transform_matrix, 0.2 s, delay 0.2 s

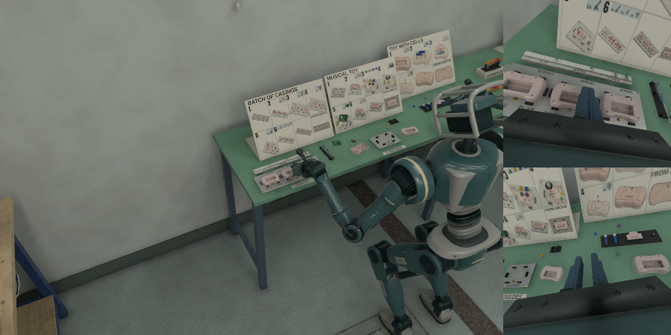R 473 -356 973, 82 13 -56, 15 -99 -1, 16. L 491 465 877, 82 2 -57, 3 -100 0, 0. Base. Camera -792 1158 2242, 68 -25 -68, -40 -92 -6
right matrix: 0.556 0.151 0.817 0.473 0.075 -0.988 0.131 -0.356 0.828 -0.011 -0.561 0.973; gripper: 0.016
left matrix: 0.571 0.026 0.820 0.491 0.013 -1.000 0.023 0.465 0.821 -0.003 -0.572 0.877; gripper: 0.000
base: 0.000 0.000 0.000

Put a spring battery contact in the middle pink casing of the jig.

right matrix: 0.556 0.151 0.817 0.473 0.075 -0.988 0.131 -0.356 0.828 -0.011 -0.561 0.972
left matrix: 0.571 0.034 0.820 0.491 0.018 -0.999 0.030 0.465 0.821 -0.003 -0.572 0.872
